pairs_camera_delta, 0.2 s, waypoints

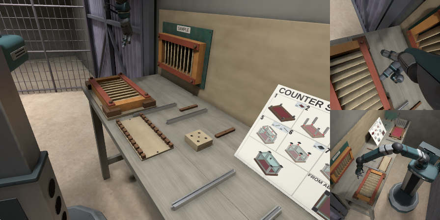R -235 -358 1042, -28 96 6, 43 7 90, 0, tips 52 87 90, 15 59 127, 6 44 74. Base. Camera 482, 3 -87 -49

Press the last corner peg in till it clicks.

position x=+10 y=-14 z=-36 rotation rx=-6.5 ry=-0.5 rz=+4.1 thumb thumb_x=-21 thumb_y=-42 thumb_z=-10 index index_x=-3 index_y=-6 index_z=-2 middle middle_x=+0 middle_y=+0 middle_z=+0 | base forward=+0 left=+0 turn_left=+0.0
